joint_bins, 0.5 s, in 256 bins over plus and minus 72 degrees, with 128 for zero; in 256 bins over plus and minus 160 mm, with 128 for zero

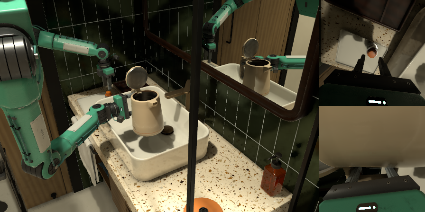R joints -2 -9 -45 82 79 39 -7, 536 116 1023, 99 11 -1, 2 -20 -98, 69. L joints 13 61 -34 95 58 -76 37, 472 482 949, 0 1 -100, 27 -96 -1, 41. Torso joints 899. Base. Camera 138 -1040 1746, 33 78 -52, 91 -41 -3

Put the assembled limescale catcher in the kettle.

128 128 128 128 128 128 128 180 127 124 126 121 125 132 125 95 128 128 128 128
